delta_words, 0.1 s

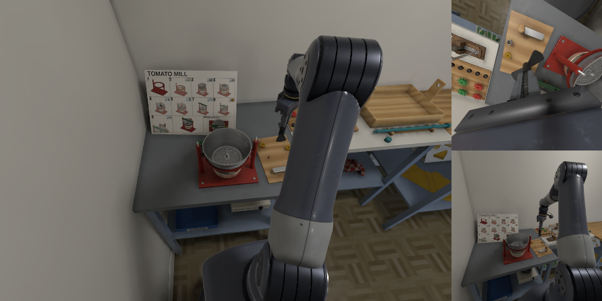R 223 554 586, 0 100 0, -69 0 -73, 9. Base. Head -12 51. Camera 777, 0 78 63, 100 0 0

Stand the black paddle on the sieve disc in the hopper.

R left 30 up 41 near 10 cw 13 close 9 B500500500 E501500
